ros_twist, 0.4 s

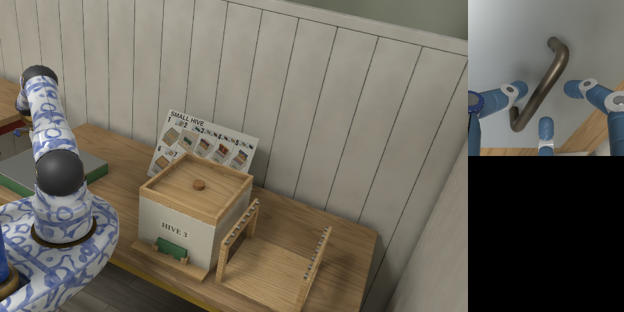R 406 532 822, 33 3 -94, 94 6 33, 45, tips 0 -30 146, 27 15 147, -27 16 146. Base. Camera -468 -742 1714, 77 41 -49, 53 -84 14

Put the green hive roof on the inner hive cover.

twist: {linear: {x: -0.001, y: 0.000, z: -0.030}, angular: {x: 0.00, y: 0.00, z: 0.00}}
gripper: {position: 0.031}
thumb: {thumb_x: 0.000, thumb_y: 0.017, thumb_z: 0.000}
index: {index_x: -0.012, index_y: -0.006, index_z: 0.000}
middle: {middle_x: 0.012, middle_y: -0.009, middle_z: 0.000}
cmd_vel: {linear: {x: 0.000, y: 0.000}, angular: {z: 0.000}}
